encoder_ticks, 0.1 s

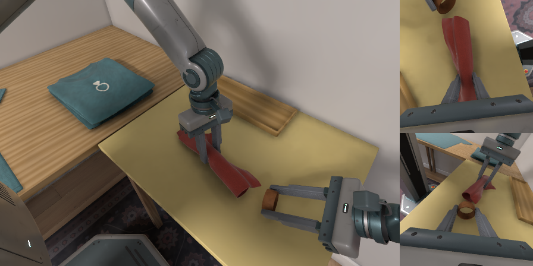R joints 80 69 -93 100 -42 67 -96, 513 -280 856, -16 78 -61, 95 29 12, 52. L joints 118 0 -131 102 121 -41 158, 523 -76 832, -3 -13 -99, -98 17 0, 34. Torso joints 598. Base. Camera 256 -320 1343, 45 48 -76, 71 -71 -3
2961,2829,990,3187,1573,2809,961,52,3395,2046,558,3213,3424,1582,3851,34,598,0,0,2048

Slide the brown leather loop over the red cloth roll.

2965,2791,1007,3173,1550,2835,894,48,3398,2047,559,3215,3425,1581,3851,26,598,0,0,2048
